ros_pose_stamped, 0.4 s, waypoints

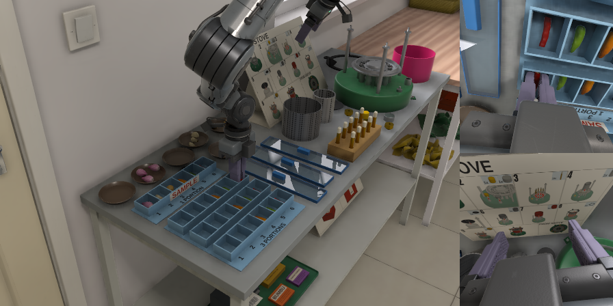R 349 -278 255, 48 -7 -87, 8 -99 12, 94. L 235 261 31, -1 0 -100, 1 100 0, 9. Base. Camera -356 1075 739, 51 -67 -53, -80 -60 0
right_pose: {position: {x: 0.3493, y: -0.2777, z: 0.2554}, orientation: {x: 0.967, y: 0.053, z: 0.246, w: 0.051}}
right_gripper: {position: 0.0940}
left_pose: {position: {x: 0.2354, y: 0.2607, z: 0.0306}, orientation: {x: -0.007, y: -1.000, z: 0.001, w: 0.004}}
left_gripper: {position: 0.0094}
base: {forward: 0.0000, left: 0.0000, turn_left: 0.000}

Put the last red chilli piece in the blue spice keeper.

right_pose: {position: {x: 0.3495, y: -0.2773, z: 0.2556}, orientation: {x: 0.967, y: 0.053, z: 0.246, w: 0.051}}
left_pose: {position: {x: 0.2358, y: 0.2609, z: 0.0182}, orientation: {x: -0.007, y: -1.000, z: 0.001, w: 0.003}}
left_gripper: {position: 0.0134}
base: {forward: -0.0001, left: -0.0001, turn_left: 0.000}
